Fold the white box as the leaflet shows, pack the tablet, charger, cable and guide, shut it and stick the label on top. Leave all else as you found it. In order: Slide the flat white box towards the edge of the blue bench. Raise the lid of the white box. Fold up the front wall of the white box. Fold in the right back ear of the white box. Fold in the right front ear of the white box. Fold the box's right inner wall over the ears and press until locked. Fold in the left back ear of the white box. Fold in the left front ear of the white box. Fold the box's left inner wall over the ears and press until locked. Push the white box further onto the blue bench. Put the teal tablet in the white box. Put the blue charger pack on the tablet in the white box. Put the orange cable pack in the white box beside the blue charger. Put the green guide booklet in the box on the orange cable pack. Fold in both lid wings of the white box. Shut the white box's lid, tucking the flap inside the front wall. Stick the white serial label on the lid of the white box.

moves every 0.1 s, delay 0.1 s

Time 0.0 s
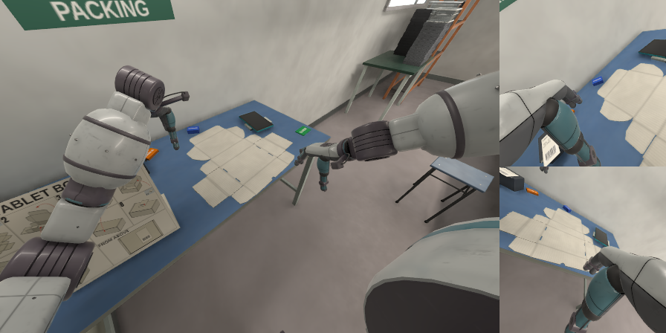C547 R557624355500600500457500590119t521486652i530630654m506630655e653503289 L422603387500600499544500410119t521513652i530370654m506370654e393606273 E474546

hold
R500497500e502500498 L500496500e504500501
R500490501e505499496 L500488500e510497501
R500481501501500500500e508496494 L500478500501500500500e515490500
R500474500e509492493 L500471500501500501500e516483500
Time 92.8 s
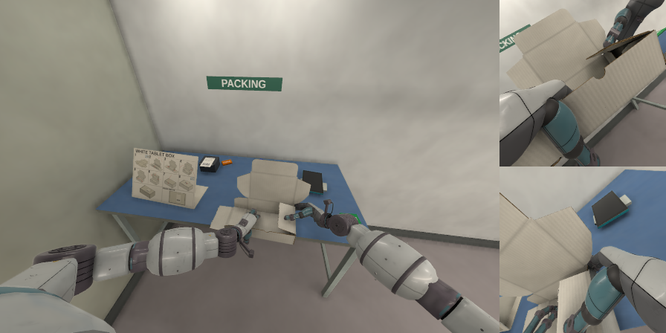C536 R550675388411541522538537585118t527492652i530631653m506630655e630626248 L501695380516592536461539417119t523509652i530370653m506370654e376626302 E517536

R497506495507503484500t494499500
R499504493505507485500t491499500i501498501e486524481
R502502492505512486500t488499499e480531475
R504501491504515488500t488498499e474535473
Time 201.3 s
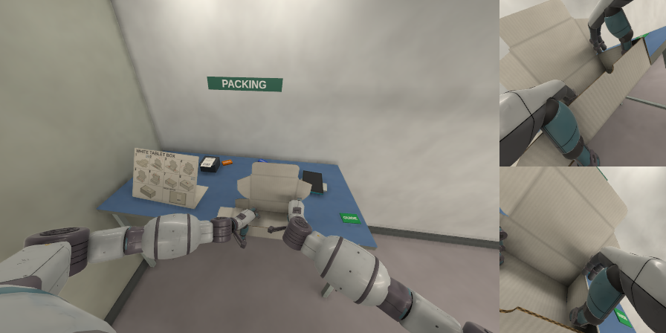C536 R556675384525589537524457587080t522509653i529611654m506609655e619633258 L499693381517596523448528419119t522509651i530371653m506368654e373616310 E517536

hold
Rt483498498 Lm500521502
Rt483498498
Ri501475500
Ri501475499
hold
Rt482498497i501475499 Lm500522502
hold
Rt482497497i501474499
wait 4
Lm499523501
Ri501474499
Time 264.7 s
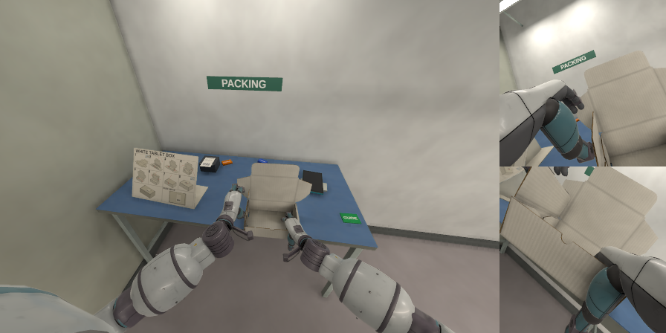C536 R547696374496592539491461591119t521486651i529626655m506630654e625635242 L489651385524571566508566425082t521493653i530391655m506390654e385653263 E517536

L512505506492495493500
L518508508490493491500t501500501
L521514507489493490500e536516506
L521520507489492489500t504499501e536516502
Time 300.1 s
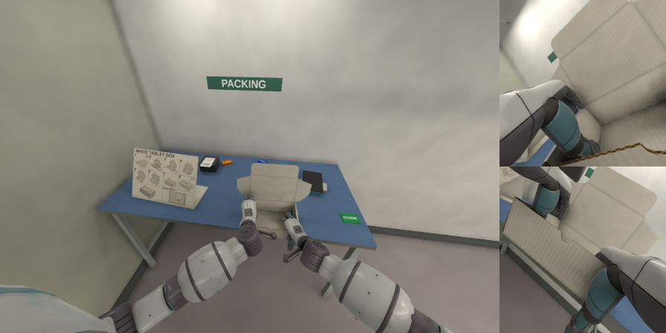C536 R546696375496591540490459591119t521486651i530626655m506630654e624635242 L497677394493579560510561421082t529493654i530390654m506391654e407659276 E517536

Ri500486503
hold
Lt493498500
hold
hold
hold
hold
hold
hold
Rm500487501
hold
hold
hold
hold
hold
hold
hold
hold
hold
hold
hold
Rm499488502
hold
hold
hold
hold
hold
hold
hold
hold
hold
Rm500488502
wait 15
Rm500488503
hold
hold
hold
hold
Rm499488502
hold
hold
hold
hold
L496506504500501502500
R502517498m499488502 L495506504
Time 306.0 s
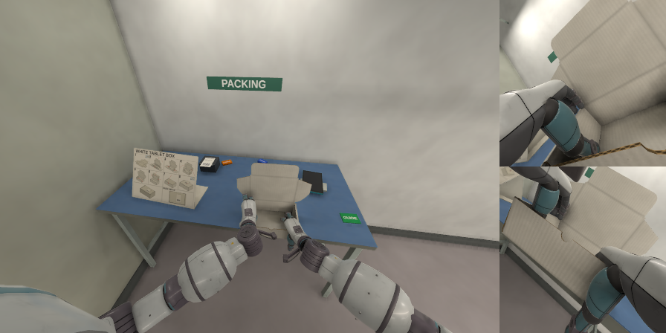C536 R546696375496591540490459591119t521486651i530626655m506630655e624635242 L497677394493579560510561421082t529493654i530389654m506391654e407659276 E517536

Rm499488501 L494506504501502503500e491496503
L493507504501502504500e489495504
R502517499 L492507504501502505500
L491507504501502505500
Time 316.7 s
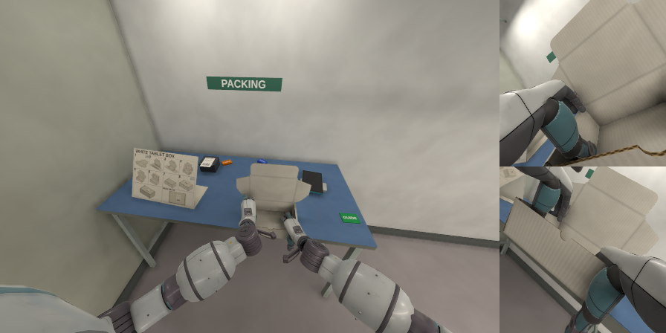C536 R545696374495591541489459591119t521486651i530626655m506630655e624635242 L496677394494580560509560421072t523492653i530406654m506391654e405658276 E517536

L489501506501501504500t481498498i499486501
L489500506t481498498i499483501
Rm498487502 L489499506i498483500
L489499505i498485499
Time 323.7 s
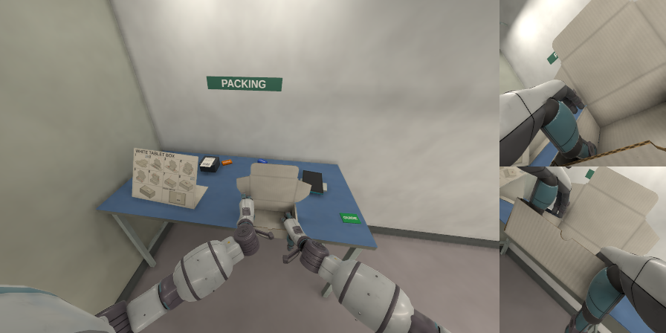C536 R545696374496591541489459591119t521486651i530626654m506630655e624636241 L494676394493579561507561421082t522493654i530390654m506391654e404658276 E517536

Ri499486503
hold
Lt485494498
hold
Lt485494499
hold
hold
hold
Lt485495498
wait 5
Rm499490501
hold
Ri498486503 Lt486495498
R504517499
hold
hold
Rm499489502 Lt486495499
hold
hold
Ri499486503 L496500503499502502500
Rm499489503 L497501502499503501500
R504516499 L497503502499503501500
L497506503498503501500
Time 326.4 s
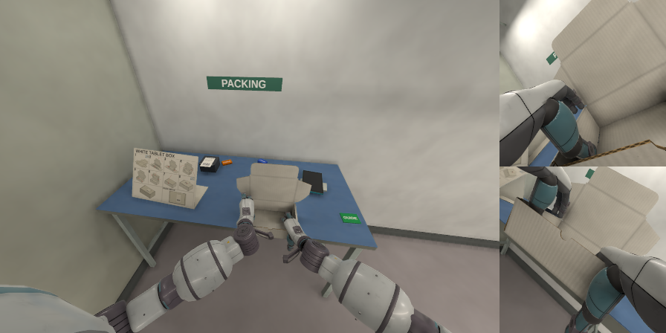C536 R546696374495591541489459591119t521486651i530626654m506630654e624636241 L495676394494579561507561421082t522493653i530390654m506391654e403658276 E517536

L497508503497503501500
L497510504496502501500
L497512504496501501500t489499499i500502501
L496514505496501502500i500504501e495497505
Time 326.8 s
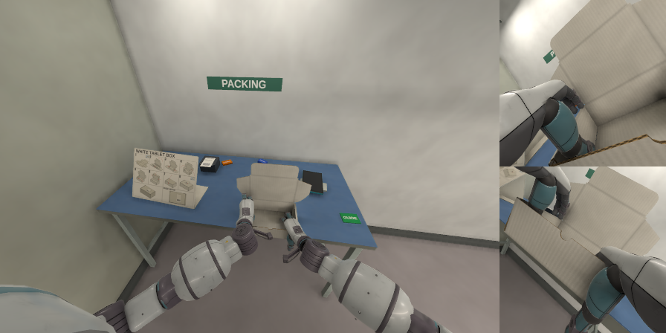C536 R546696375496591540489459591119t521486651i530627654m506631655e624636242 L495677394496581559505559419080t520490653i530388654m506391654e403657277 E517536

L496514505496501502500t490502499i500506501
L495515506t491504499i500508501
Lt491505498i500509501
Lt492506498i501511501
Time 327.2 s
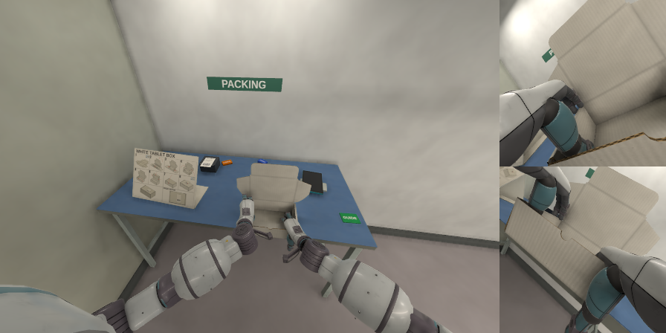C536 R546696375496591540489459591119t521486651i530627654m506631655e624636243 L496678395497581558505558419079t519488653i529385654m506391654e402657278 E517536

Rm498487502 Lt492508498i501512501
L495514506495500502500t493508499i500513501
R504516500 Lt493509499i500513501
Lt493509499i500514501
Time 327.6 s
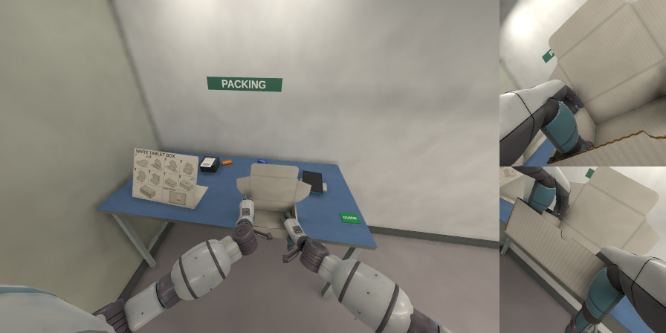C536 R546696375496591540489459591119t521486651i530627654m506631655e624636243 L496678395497581558505558419080t520489653i530386654m506391654e402657278 E517536

L496514505t493510499i500515501
Lt493510499
Rm499486501 Lt494510499i499516501
hold
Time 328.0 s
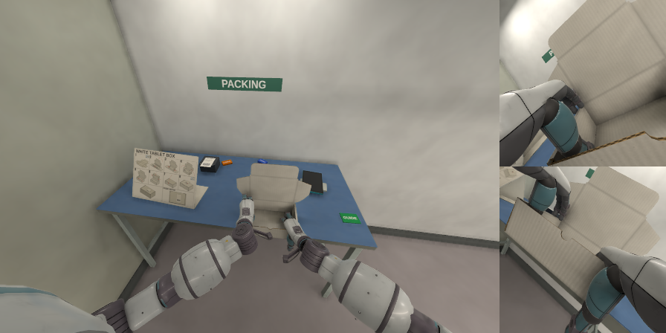C536 R546696375496591540489459591119t521486651i530627654m506631655e624636242 L496678395497581558505558419082t520492653i530387654m506391654e402657278 E517536

Li499517501
Rm499486502 L496515504495500501500t495508499
Li499517501
L496515504i499518501
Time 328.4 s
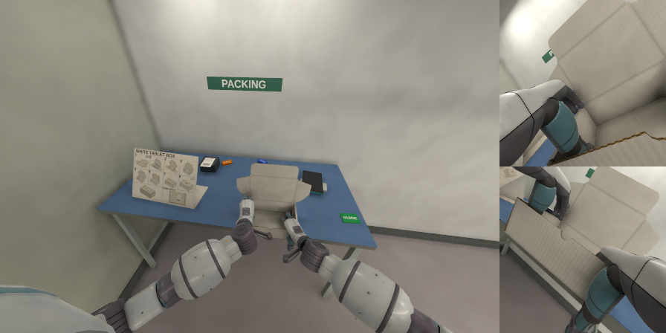C536 R546696375495591540489460591119t521486651i530627654m506631654e624635243 L496678395497581558505559419084t520494653i530388654m506391654e402657278 E517536

hold
Lt496505499i499519501
Rm499485502
Lt496504499
Lt496503499i499519500
Lt497502500
hold
Lt497501500i499520500
hold
Lt497500499
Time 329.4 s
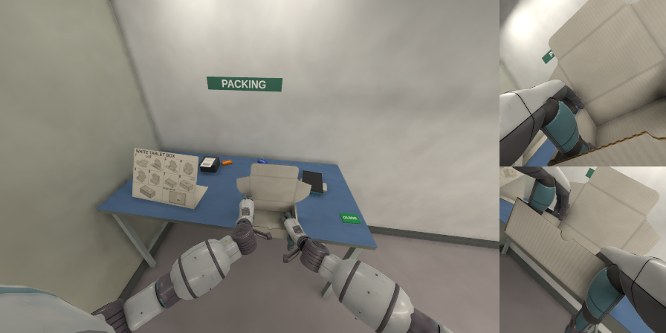C536 R546696375495592540489460591119t521486651i530627654m506631654e624635243 L495678395497581559504559419085t521495653i530389655m506391654e402657278 E517536

Li499520499
Rm499484502
Ri500486503 Lt497499500i499521499
Rm499484503 Lt498499500
Lt498498500
hold
Ri499486503 Lt498498500i499522499
Lt498497500
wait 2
Lt498496500i498523499
Li498523500
Rm499484502 Lt498496501
Lt498496501i498524500
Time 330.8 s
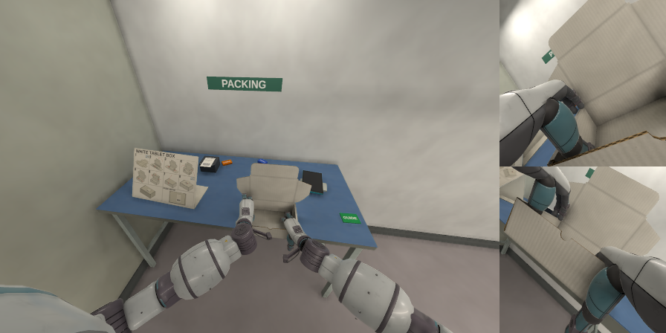C536 R546696375496591540489460591119t521486651i530626654m506630655e624635243 L495678395497581559504559419084t521495653i530390654m506391654e402657278 E517536

Lt498496500
Lt498495500
Li499524499
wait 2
Li499525499
hold
Rm498485501
L498515503
Ri498486503 L499513503494500501500
L502509502493501502500
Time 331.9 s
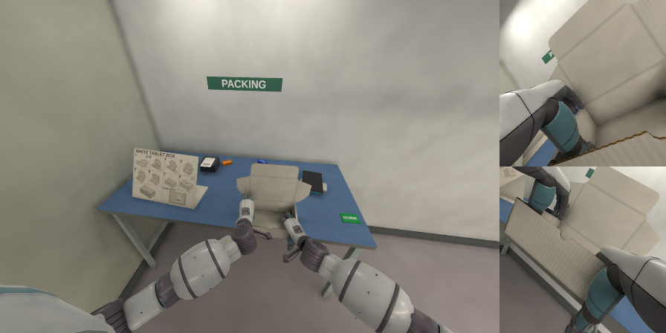C536 R546696375496592540489460591119t521486651i530626654m506630654e624635243 L496678395497581559504559419082t521493654i530390655m506391654e402657278 E517536

L505505502493501502500t498498500i499521499
L507499500491502501500t499497500i500504500m500504500
Ri500487503 L508494497489503501500t500495500i501498500m500507500
Rm500486502 L507486496487504500500t501493500i502494500m500505500e497491518
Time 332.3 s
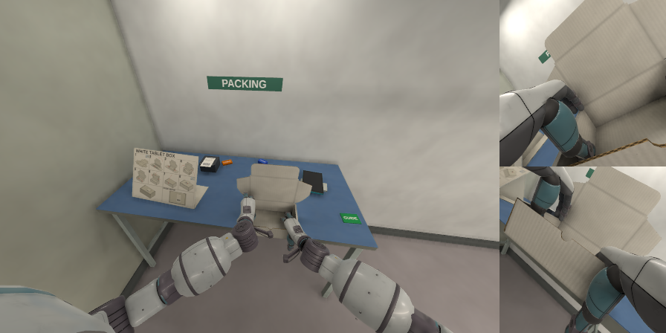C536 R546696374496591540489460591119t521486651i529625655m505629654e625635242 L497676394497584555502555416077t520491654i528396655m506392654e403656279 E517536

L506478495484505498500t501497500m501505500e494487522
L503477493482506498500t501497500m500505500
L500479491482507498500t500497500m500505500
Rm499488502 L499484492485506498500
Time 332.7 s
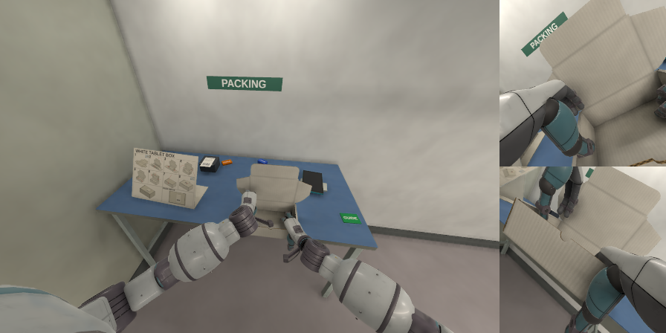C536 R546696374496591540489460591119t521486651i530625655m506628654e625635242 L499668390501593537496537407071t521486654i530390655m506398655e401652287 E517536

L500490494489505499500t500501500m500501500
Rm499489502 L500495497493503499500t501488499i500510500m500504499
Lt500500499i500501500m500501500
Rm499489502 Lt500500499i500502500
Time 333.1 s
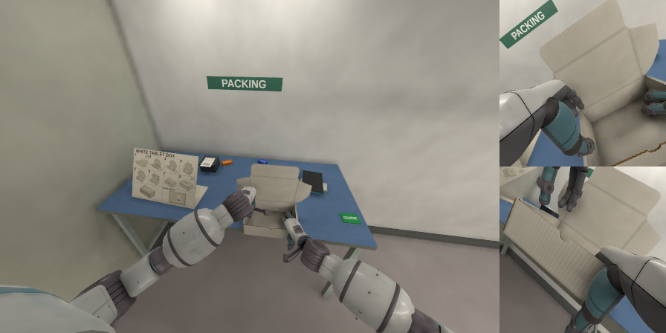C536 R546696374496591540489460591119t521486651i530625655m506629654e625635242 L499662387506598521490522403064t521482654i530393655m506402654e399648293 E517536

Rm499490502 Lt500504500i500502499m500498500
Li500504500m500499500
Li500505500
Lt500496500m500501500
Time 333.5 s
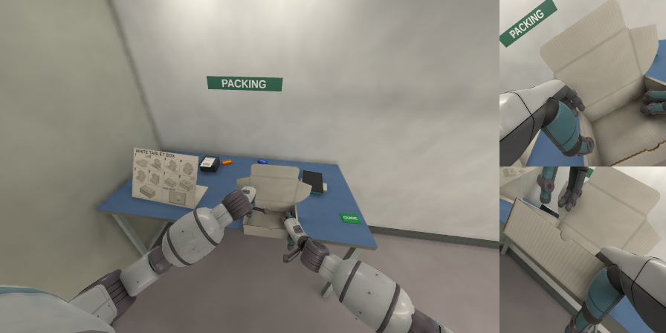C536 R546696374496591540489460591119t521486651i530625655m506629655e625635242 L499662387506598520490521403062t521482653i530397654m506402654e399648293 E517536

Rm499490502 L501505501t501485498i500509499m500505499
Rm500491502 Lt500501500i500503500m500499500
Lm500498500
hold
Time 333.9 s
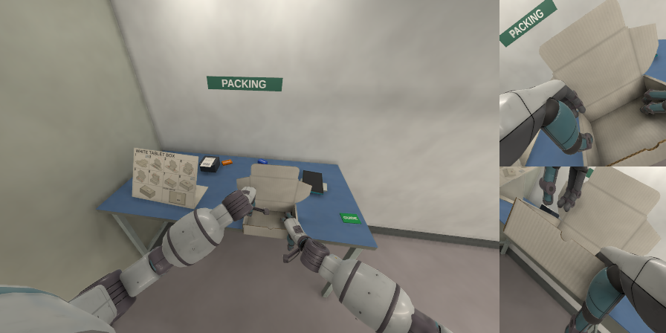C536 R546696374496591540489459591119t521486651i530625655m506629655e625635242 L499662386506598520490521403049t522474652i530404654m506405654e399648292 E517536

Ri498487502 Li500499500
Rm499491502
hold
Ri498487503m499492502
Ri498486503
Ri499487503
hold
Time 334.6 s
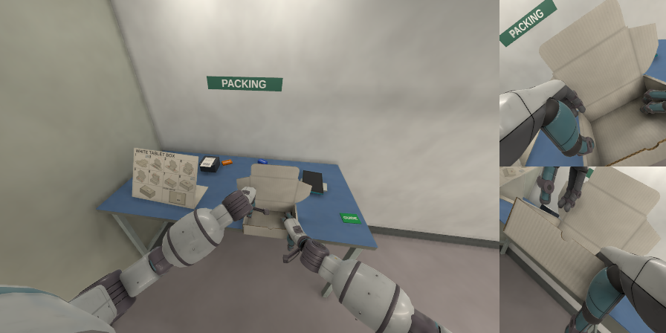C536 R546696374496591540489459591119t521486651i530626655m506630655e624635241 L499662386506598520490521403060t521482653i530402655m506402654e399648292 E517536

Rm500492502
hold
hold
hold
Rm500492502
hold
Rm500493502
hold
hold
Ri498486503
hold
Rm499493501
hold
hold
hold
hold
Rm500493502
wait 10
Ri499486503
hold
hold
hold
hold
hold
hold
Rm500493503
hold
hold
R503513500 L501502495498502500500
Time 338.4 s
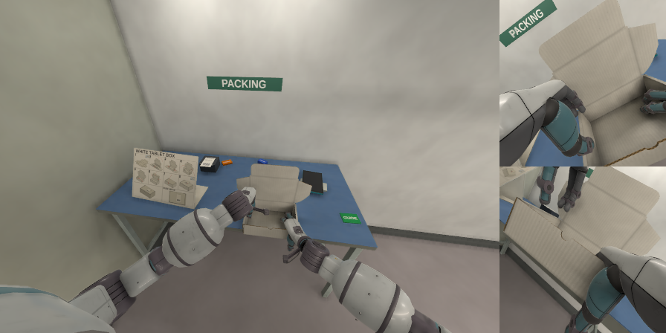C536 R546696374496591540490459591119t521486651i530626654m506631655e624636241 L499662386506598520490521403060t521482653i530402655m506402654e399648293 E517536

R503509500m500492502 L501503488496504500500
R503502500m500492501 L501506479494508499500
R503494499492500500500 L501510474492512499500e478491495
R500483500491499502500 L502517478491515498500
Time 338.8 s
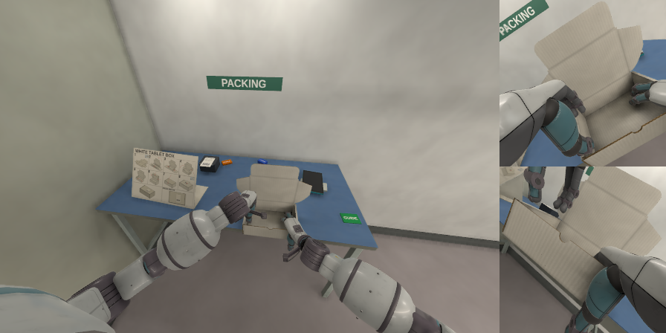C536 R546695373496593538490462592119t521486651i530623655m506628656e625634241 L499664378508599513481515403060t521482653i530402655m506402654e395647290 E517536

R497473502490497504500m500500499e517469523 L505524486492517498500
R495472505490496505500i500505499m500505498e516468525 L506530494493517498500
R496478506491496505500i501514497m500506498e511473522 L505533500494516497500
R497489506494498504500i501515496m500504499e505484515 L504532504495512497500
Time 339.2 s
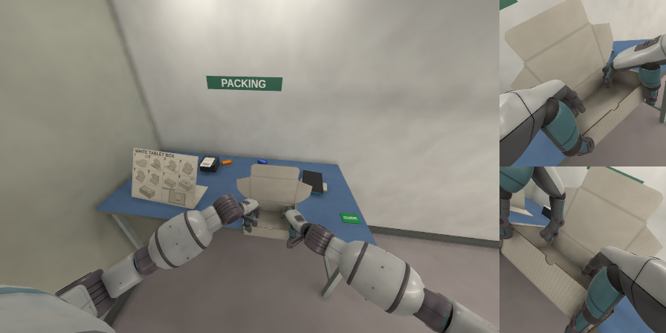C536 R544684374489596526488472595116t521486651i529617657m506627655e631624249 L502674373511599500459505409060t521482653i530402655m506402654e387643290 E517536

R499495507497499502500m500502500 L503527507497508498500
R500501507t500501501 L503520509499504499500
R501501510 L502513512
R502502513t501502501 L501507515
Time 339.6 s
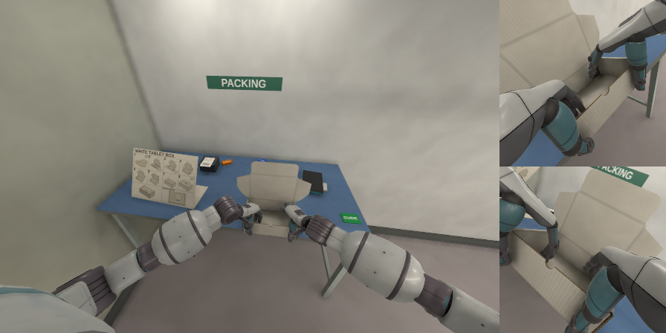C536 R544681377486596523487476596119t521485651i530629653m506630654e632619254 L503683376513599496449503414060t521482653i530402655m506402654e387641292 E517536

R502503515 L501503516
R502503515 L502502516
R501502515 L502502515
R502502514 L502502514
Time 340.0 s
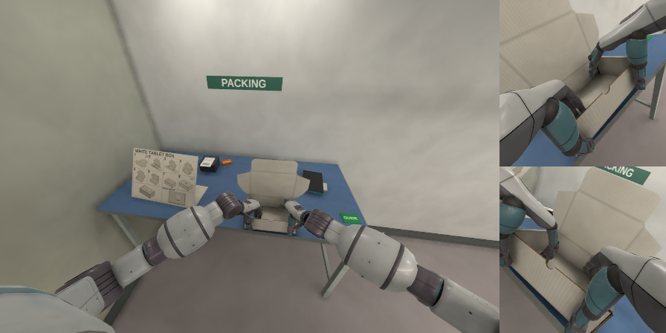C536 R545682384486597522487476596119t522487652i530629653m506630654e630619258 L504684383513599496450503414060t522483653i530402655m506402654e390641295 E517536

R502501512 L502501514
R501499508t499500500 L501498509
R500494503t499499500 L500494503t499499500
R500483497 L499484497
